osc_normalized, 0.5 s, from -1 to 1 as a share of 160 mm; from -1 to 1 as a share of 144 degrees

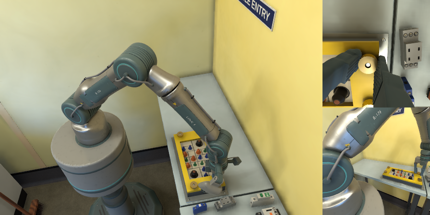R 392 -468 58, 0 -1 -100, -58 -81 1, 26. Base. Camera 40 -889 973, 27 69 -67, 89 -45 -11

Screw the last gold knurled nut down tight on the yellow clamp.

[0.003, 0.004, 0.000, 0.000, 0.000, -0.007, 0.15, 0.000, 0.000, 0.000]
